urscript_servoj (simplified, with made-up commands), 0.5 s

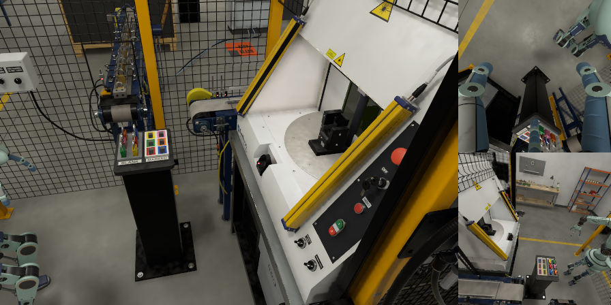R joints 48 3 99 7 71 -140, 291 -300 243, 0 0 -100, 0 100 0, 142, tips 0 -82 147, 71 41 147, -71 41 147. Torso joints 235. Base. Camera 584 -1190 929, 36 67 -64, 89 -46 2
servoj([0.8304, 0.0604, 1.7355, 0.1305, 1.2349, -2.4374])
rq_move(0)
set_thumb([0.000, -0.082, 0.147])
set_index([0.071, 0.041, 0.147])
set_middle([-0.071, 0.041, 0.147])
set_torso([0.235])
set_base([0.000, 0.000, 0.0000])

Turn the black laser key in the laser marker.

servoj([0.7556, 0.0447, 1.7455, 0.1210, 1.2320, -2.4329])
